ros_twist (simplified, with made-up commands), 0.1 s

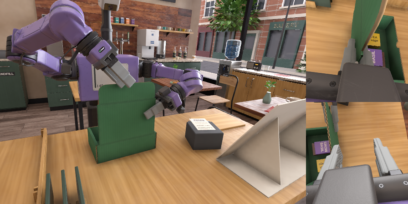R 629 -66 286, 14 66 -73, 97 6 24, 58. L 577 31 155, 1 -87 -49, -100 -1 -1, 9. Base. Camera 1132 -217 401, -85 41 -31, 42 91 5

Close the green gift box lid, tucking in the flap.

right_twist: {linear: {x: -0.104, y: -0.001, z: -0.030}, angular: {x: -0.04, y: 0.16, z: 0.01}}
right_gripper: {position: 0.058}
left_twist: {linear: {x: 0.000, y: 0.000, z: 0.000}, angular: {x: 0.00, y: 0.00, z: 0.00}}
left_gripper: {position: 0.000}
cmd_vel: {linear: {x: 0.000, y: 0.000}, angular: {z: 0.00}}
